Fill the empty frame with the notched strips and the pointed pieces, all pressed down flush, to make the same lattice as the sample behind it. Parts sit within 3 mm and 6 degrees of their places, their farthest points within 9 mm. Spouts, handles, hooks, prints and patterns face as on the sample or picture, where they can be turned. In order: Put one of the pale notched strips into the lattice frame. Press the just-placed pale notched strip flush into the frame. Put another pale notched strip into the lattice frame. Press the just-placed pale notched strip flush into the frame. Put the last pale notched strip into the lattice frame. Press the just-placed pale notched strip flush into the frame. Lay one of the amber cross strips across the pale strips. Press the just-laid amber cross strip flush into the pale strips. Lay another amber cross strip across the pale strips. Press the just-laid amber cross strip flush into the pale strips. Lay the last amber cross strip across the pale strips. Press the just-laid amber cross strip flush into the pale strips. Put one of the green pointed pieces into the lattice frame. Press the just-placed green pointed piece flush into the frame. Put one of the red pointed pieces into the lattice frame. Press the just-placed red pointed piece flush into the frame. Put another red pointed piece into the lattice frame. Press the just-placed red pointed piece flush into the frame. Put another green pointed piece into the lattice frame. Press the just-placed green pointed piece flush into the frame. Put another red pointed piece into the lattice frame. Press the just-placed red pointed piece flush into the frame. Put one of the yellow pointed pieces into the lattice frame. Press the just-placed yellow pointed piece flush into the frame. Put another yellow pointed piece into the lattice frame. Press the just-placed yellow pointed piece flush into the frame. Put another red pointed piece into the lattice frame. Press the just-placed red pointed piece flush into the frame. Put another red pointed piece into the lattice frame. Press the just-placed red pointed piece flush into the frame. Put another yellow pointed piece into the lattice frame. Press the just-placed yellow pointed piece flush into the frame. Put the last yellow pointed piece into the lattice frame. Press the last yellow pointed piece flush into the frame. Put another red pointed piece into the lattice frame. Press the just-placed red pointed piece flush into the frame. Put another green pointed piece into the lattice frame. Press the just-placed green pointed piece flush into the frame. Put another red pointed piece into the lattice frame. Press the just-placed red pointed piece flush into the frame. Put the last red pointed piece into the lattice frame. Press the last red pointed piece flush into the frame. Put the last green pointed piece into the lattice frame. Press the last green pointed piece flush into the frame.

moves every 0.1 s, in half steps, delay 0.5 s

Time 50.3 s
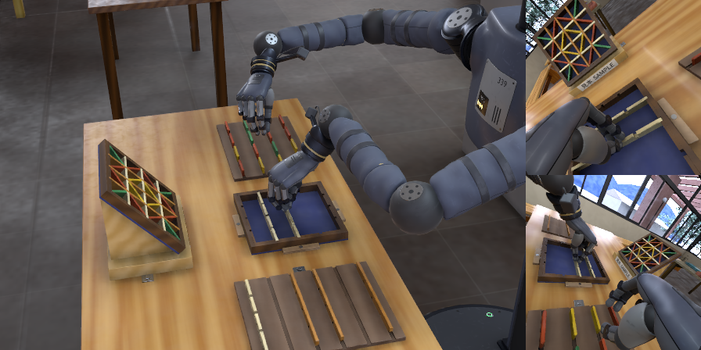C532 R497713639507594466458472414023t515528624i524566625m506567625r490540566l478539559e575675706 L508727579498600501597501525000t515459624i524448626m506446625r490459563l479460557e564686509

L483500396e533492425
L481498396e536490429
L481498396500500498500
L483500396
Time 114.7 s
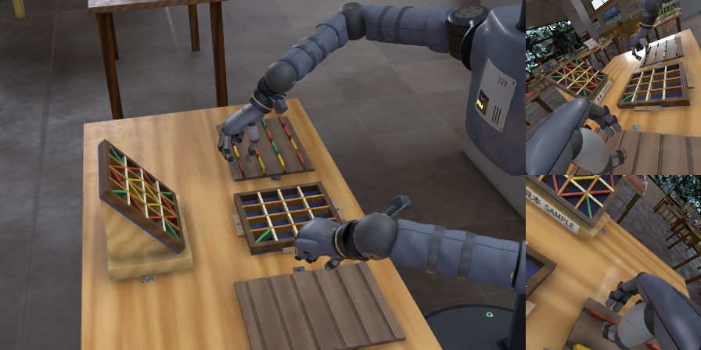C532 R483727626500600500401500486019t515530624i523564626m506564626r490540566l479539559e557667694 L522713510494594533571527435024t515473624i524434625m506434626r490460566l479461560e615677451

Rt500504500i500494500m500494500
Rt500501499i500498499m500498499
Rt501508497i499497498m500497497r500500499l500500499
Rt502515495i498495497m499494496r500500497l500500497
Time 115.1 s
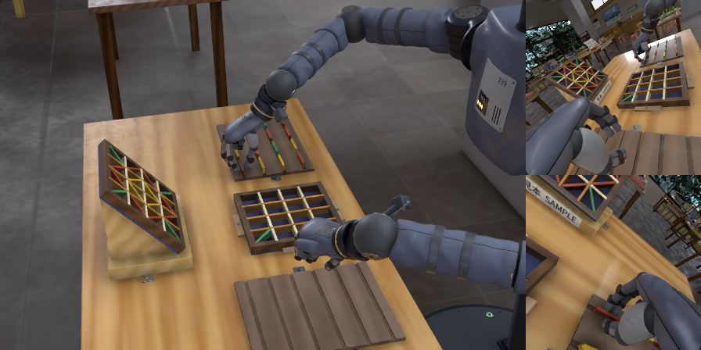C532 R483731626500600500401500487007t515535624i524557626m506557626r490540566l479539559e557668693 L522713511494594533571528435024t515473624i524434625m506434626r490460566l479461560e615677451

Rt502518494i498493497m499492496l501500497
R500498500t502516494i498492497r500500497
R500486500m500491496r500500497l501501498
R500470498500498500500l501500498
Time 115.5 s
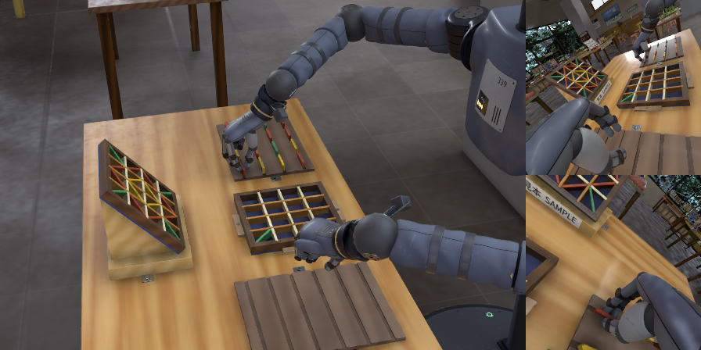C532 R483731626500600500401500487003t515536624i524554626m506554626r490540566l479539559e557667693 L522713510494594533571527435024t515473624i524434625m506434626r490460566l479461560e615677451

R501454484500490500500r500500497l500500498
R505450466500480500500r500500497l500500498
R509464441500474500500
R513484421500470500500r500501497l500501498
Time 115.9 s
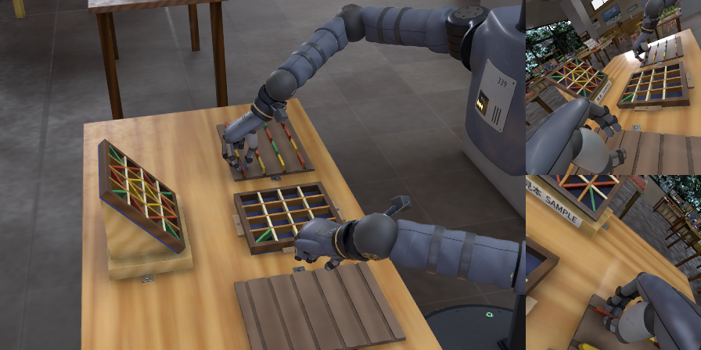C532 R483730626500600500401500487001t515538624i523554625m506555625r490540562l479539556e557667693 L522713510494594533571527435024t515473624i524434625m506434626r490460566l479461560e615677451

R513494415500466500500
R516498413500466500500e471498461
R516498413500468500500t501514495r499501499l500501499e468496453
R516500413500468500500
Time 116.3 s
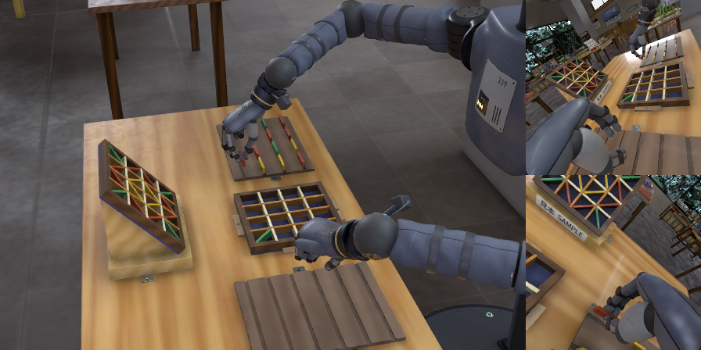C532 R484721621500600500403500477001t515538624i523554626m507554625r491540559l479540554e556665693 L522713511494594533571527435024t515473624i524434625m506434626r490460566l479461560e615677451

R514500413498466500500
R514498413498466498500r500502499
R515498415500468500500
R515500415500468500500
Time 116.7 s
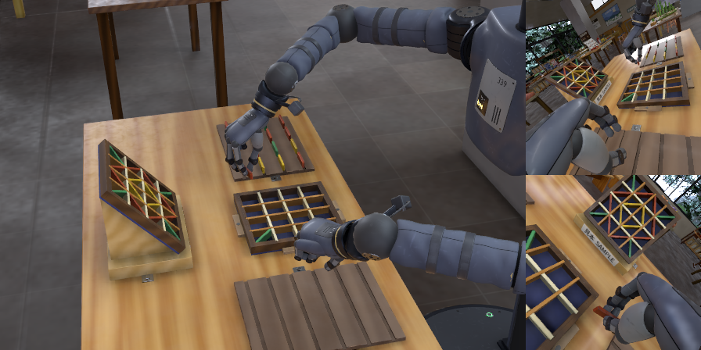C532 R487720602500600501412500453001t515538624i523554626m507554625r491541557l479541552e550665685 L522713510494594533571527435024t515473624i524434625m506434626r490460566l479461560e615677451

R515506419500468500500e479504442
R512512431500472500500e483504446
R506520458500484500500e491510465
R501526484e499512488
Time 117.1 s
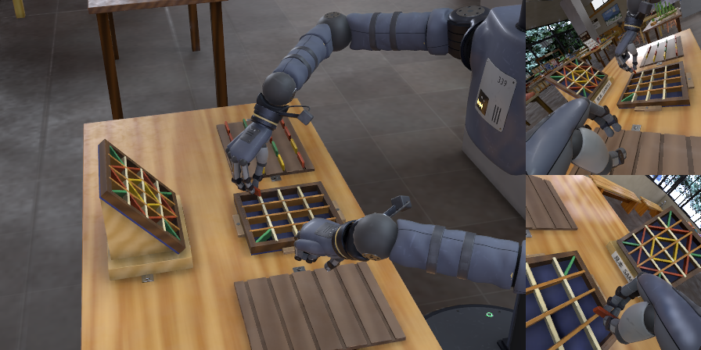C532 R490720582500600500427501432001t515538624i523554625m507554625r490542556l478541551e543665673 L522713510494594533571527435024t515473624i524434625m506434626r490460566l479461560e615676451

R502518498
R502506502
hold
hold
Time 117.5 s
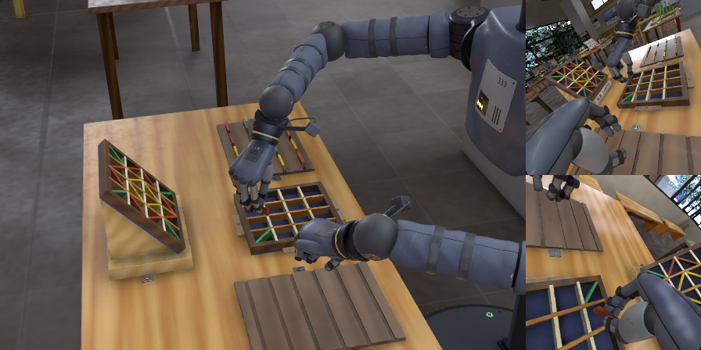C532 R493722565500600501444501417001t515538624i523554625m507554625r490543556l478541551e538667659 L522713510494594533571527435024t515473624i524434625m506434626r490460566l479461560e615677451

R500502502490502499500
R500506504482504496500
R500510504488502497500
R500512502496500500500
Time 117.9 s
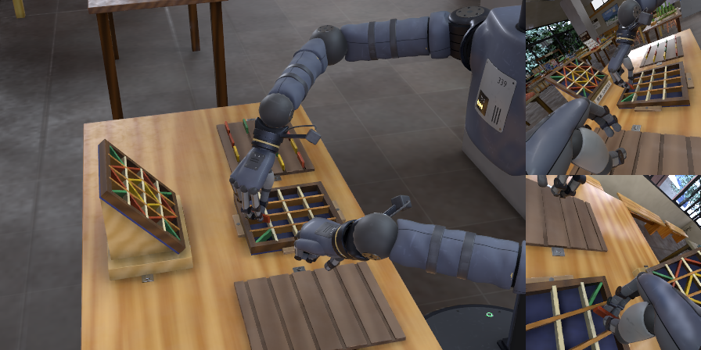C532 R493725565500600501444501417001t515538624i523554625m507554625r490543556l478541551e538668658 L522713510494594533571527435024t515473624i524434625m506434626r490460566l479461560e615677451

R498508498
R498506500
R500506500502500504500m498491495
R502506500503500506500
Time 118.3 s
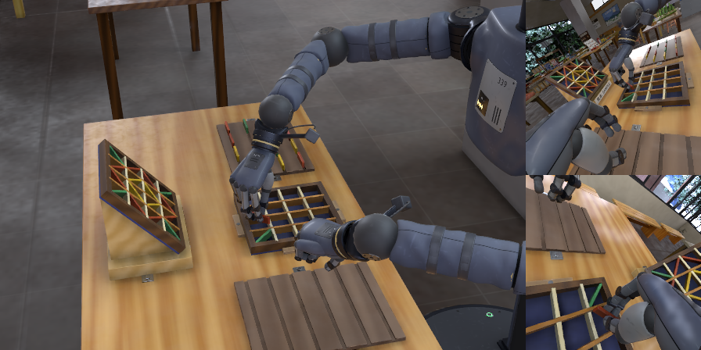C532 R493726565502600493443495418001t515538624i523554625m507554625r490543556l478541551e539670661 L522713510494594533571527435024t515473624i524434625m506434626r490460566l479461560e615677451

R502506500505500506500
R502506498505500506500
R502504500504500504500
hold
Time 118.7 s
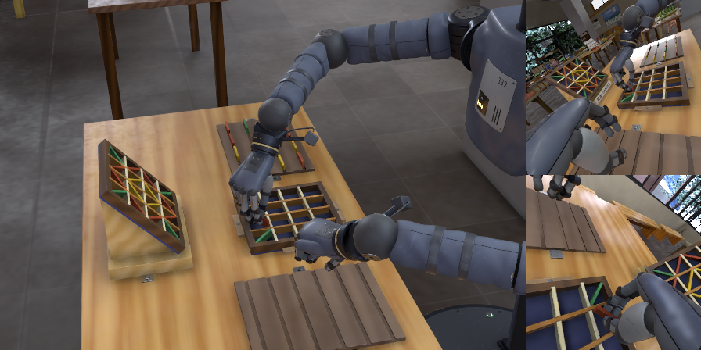C532 R493728565500600493443494418001t515538624i523554625m507554625r490543556l478541551e540672661 L522713510494594533571527435024t515473624i524434625m506434626r490460566l479461560e615677451

hold
Rt500507498i500496499m500496498
R500500500t500499500i500499500m500499500
Rt500498500i500501500m500501500
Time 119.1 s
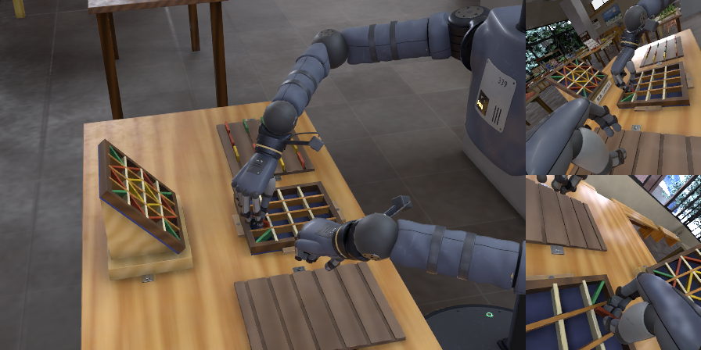C532 R493728565496600496443494418001t515538624i523554625m506554625r490543556l478541551e539672661 L522713510494594533571528435024t515473624i524434625m506434626r490460566l479461560e615677451

R500498500t500497500i500503500m500503500
R500494500t500497500i500504500m500504500
R500488500500502500500m500503500
R498482502504506496500t500499500i500504500m500503500r500499502l500499502
R496478502507508493500m500502500r500498506l500499503
R496484500505504494500r500499504
R500494500r500497504l501499505
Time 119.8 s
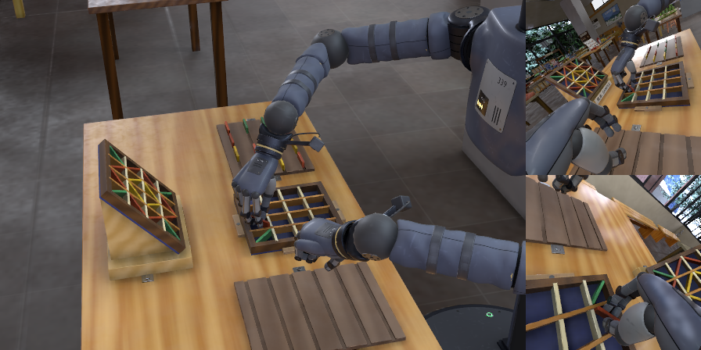C532 R493728565496600496443495418007t515535624i524557626m506557625r490543556l478541551e539671661 L522713510494594533571527435024t515473624i524434625m506434626r490460566l479461560e615677451

Rr500498504
Rl501499504
Rt500503501i500494500m500496500r500501504l500499503
Rm500495500
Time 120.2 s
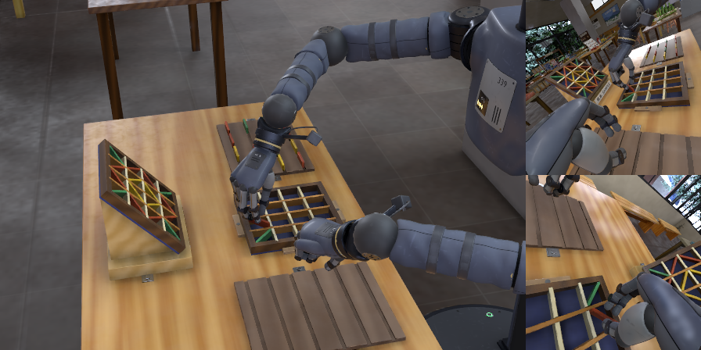C532 R493724565499600499440499420012t515534624i524560626m506560625r490541559l478540554e539669659 L522713510494594533571527435024t515473624i524434625m506434626r490460566l479461560e615677451

R500500500502500498500t500504500i500493499m500495500l500500501
R500504500t500506500i500493500m500495500
R500506498500500500500t500506500m500495500
R500512500t500505500
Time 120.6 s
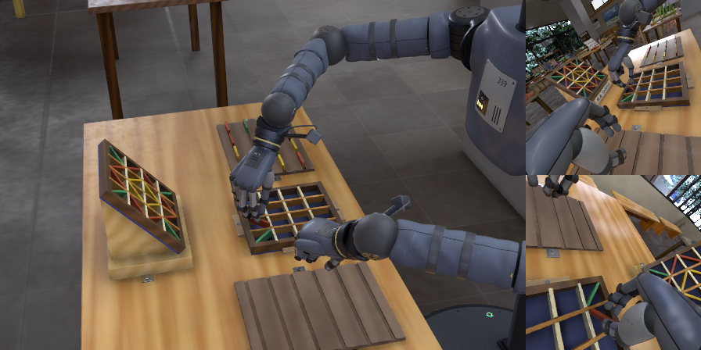C532 R493724566500600500440500420012t515534624i524561626m506560625r490539564l479539558e539669659 L522713511494594533571527435024t515473624i524434625m506434626r490460566l479461560e615677451

R500516500t500505499i499497499m500497499
R500520500t501508497i499495498m500496498r500500498l500500498
R502522500i499495498
R502522502r500500497l500500498
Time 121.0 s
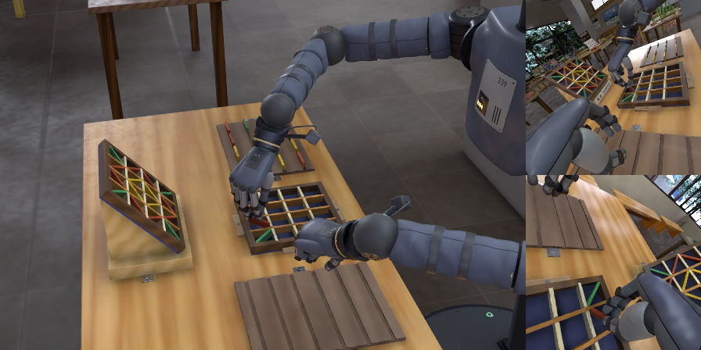C532 R493725565500600501440501420000t515540625i524552626m506553626r490540566l479539560e538669658 L522713510494594533571527435024t515473624i524434625m506434626r490460566l479461560e615677451

R502518502l500501498
R502516502
hold
hold
